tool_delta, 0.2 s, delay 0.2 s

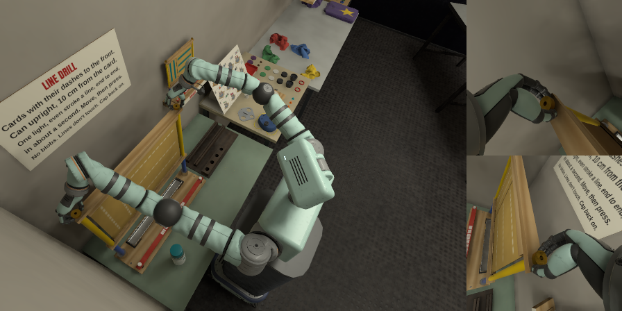R -163 858 795, 1 100 0, -95 1 -30, 25, tips 13 21 104, 20 59 105, 5 58 105. L -429 860 300, 1 100 0, 54 -1 84, 25, tips 13 -21 104, 20 -57 105, 5 -59 105. Base. Camera 1481, 8 84 54, 100 -10 0

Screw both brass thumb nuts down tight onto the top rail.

R503499501500500495482t501517495i499492498m500493498 L498500500500500494481t502482495i498508498m500508497 B500500500
